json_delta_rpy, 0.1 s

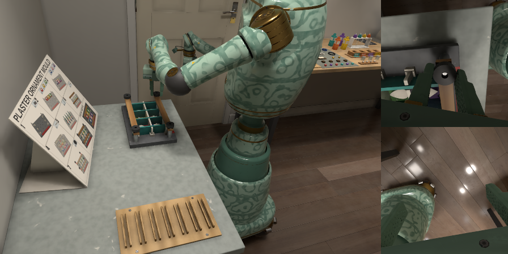R 355 -384 -9, 0 0 -100, 0 -100 0, 110. L 439 34 83, 0 0 -100, -99 -12 0, 30. Base. Camera 201 1098 679, 6 -82 -58, -99 -13 8

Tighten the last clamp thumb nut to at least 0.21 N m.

{"left": {"position": {"x": -0.6, "y": 0.0, "z": 0.0}, "rotation": {"roll": -0.1, "pitch": 0.0, "yaw": -0.2}, "grip": 0.40}}
